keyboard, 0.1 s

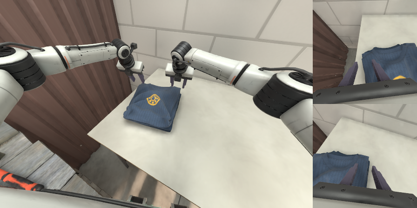R 131 372 523, 15 88 46, 95 0 -30, 55. L -116 377 582, 13 88 46, 96 0 -26, 55. Base. Head 8 46. Camera 503, 0 72 70, 100 0 0

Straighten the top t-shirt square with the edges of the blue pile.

R> d1 f7 w4 L> d1 f8 w3
